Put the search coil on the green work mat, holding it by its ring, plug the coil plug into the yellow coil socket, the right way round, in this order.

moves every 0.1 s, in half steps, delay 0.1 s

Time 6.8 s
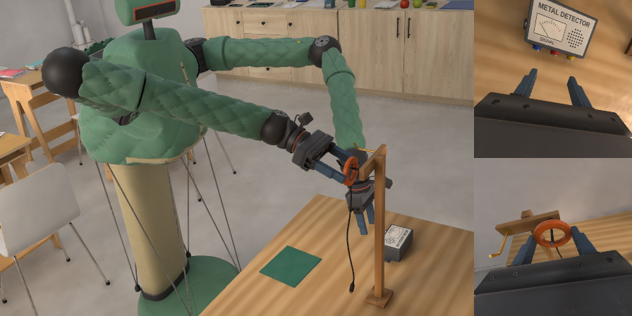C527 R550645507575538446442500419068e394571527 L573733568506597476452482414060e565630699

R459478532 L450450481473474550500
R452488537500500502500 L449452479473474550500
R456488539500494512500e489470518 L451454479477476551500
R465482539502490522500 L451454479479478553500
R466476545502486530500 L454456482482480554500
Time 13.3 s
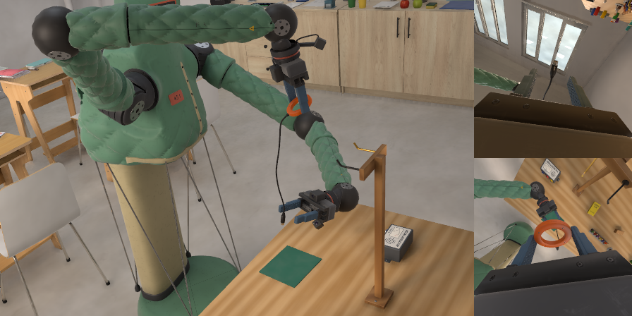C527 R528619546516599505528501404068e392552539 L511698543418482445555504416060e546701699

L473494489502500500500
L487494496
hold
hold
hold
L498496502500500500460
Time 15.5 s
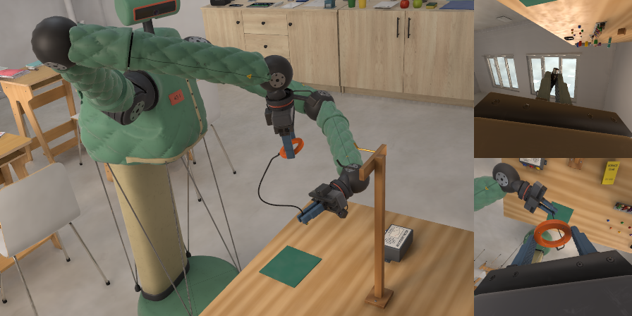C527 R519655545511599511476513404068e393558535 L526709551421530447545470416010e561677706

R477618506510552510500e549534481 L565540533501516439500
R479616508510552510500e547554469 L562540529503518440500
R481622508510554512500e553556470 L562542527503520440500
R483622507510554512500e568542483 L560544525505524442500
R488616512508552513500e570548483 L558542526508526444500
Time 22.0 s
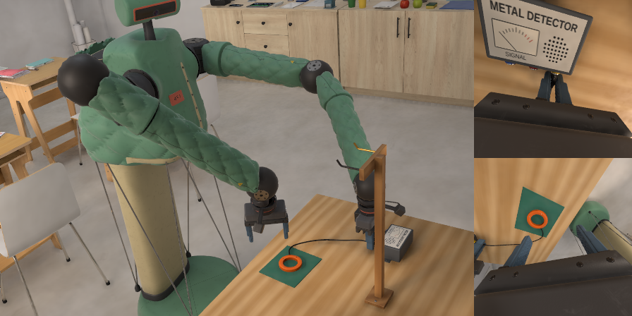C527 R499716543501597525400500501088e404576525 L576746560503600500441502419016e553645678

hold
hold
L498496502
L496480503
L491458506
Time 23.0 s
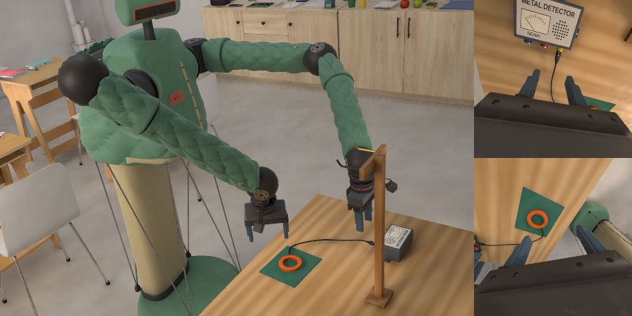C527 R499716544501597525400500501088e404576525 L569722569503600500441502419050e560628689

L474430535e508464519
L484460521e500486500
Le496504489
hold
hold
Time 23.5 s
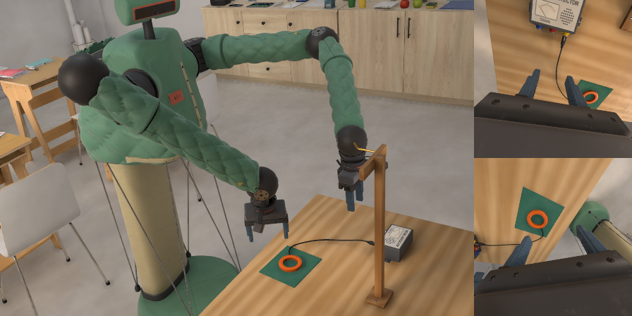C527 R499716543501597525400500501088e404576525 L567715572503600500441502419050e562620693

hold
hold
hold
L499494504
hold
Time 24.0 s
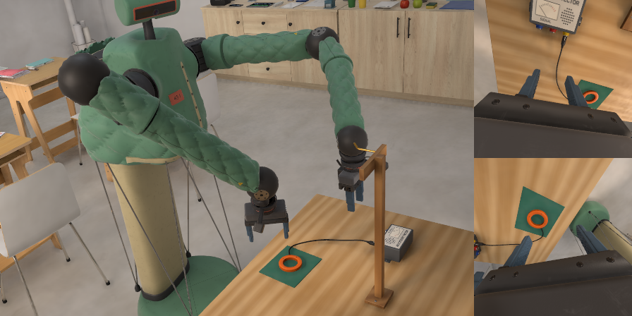C527 R499716544501597525400500501088e404576525 L566715572503600500441502419050e562620694

hold
hold
hold
hold
hold
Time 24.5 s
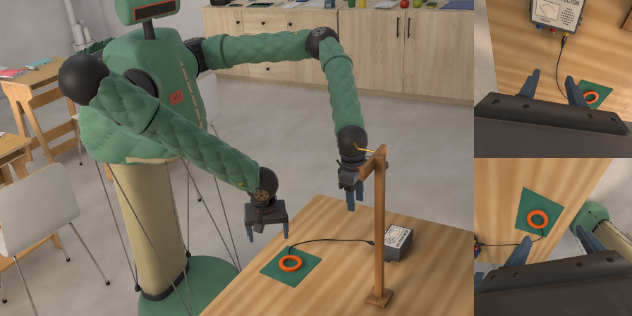C527 R499716543501597525400500501088e404576525 L567715572503600500441502419050e562620694

hold
hold
hold
hold
hold
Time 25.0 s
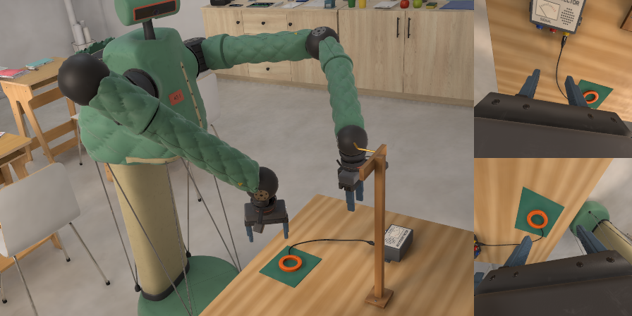C527 R499716543501597525400500501088e404576525 L567715572503600500441502419050e562620694

done
